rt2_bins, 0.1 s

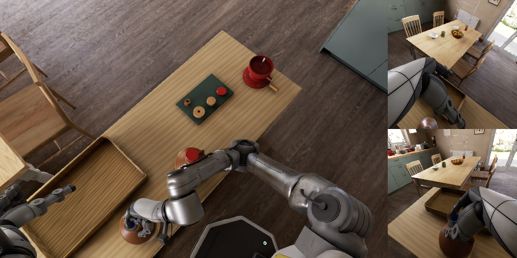R 508 52 283, 3 61 -79, 100 -6 -1, 17, tips 15 27 134, 17 72 135, 7 47 80, -11 43 71. L 647 49 633, 22 -70 -68, -78 -54 30, 104, tips 9 10 133, 25 -112 135, 7 -113 135, -11 -113 131. Camera 369 -45 1135, 17 -32 -93, -86 -51 2

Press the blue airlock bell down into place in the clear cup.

0 128 127 131 128 128 128 211 128 128 128 128 128 128 128 128 128 128 128 128 128 128 128 128 128 128 0 128 128 128 128 128 128 128 128 128 128 128 128
